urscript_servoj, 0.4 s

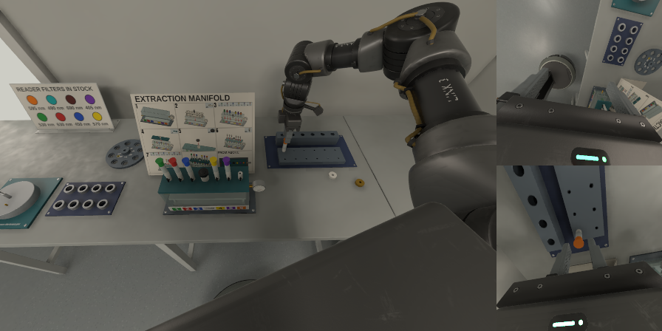R joints 104 37 -125 84 -65 14 66, 577 -367 105, 0 0 -100, -94 34 0, 33. L joints 156 48 -139 112 -83 38 -156, 420 420 380, -1 0 -100, 92 -39 0, 110. Torso joints 773. Base. Head -21 52. Camera 120 -27 622, 57 -22 -79, -36 -93 0
servoj([1.8177, 0.6518, -2.1846, 1.4713, -1.1293, 0.2403, 1.1575]) # right
rq_move(179) # right
servoj([2.7217, 0.8459, -2.4220, 1.9500, -1.4568, 0.6697, -2.7145]) # left
rq_move(0) # left
set_torso([0.773])
set_base([0.000, 0.000, 0.0000])
set_head([-0.3703, 0.9065])

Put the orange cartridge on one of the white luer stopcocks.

servoj([1.7569, 0.6453, -2.1834, 1.4467, -1.0911, 0.2072, 1.1510]) # right
servoj([2.7239, 0.8485, -2.4226, 1.9520, -1.4579, 0.6692, -2.7149]) # left
set_base([0.000, 0.000, 0.0004])
set_head([-0.3686, 0.9058])
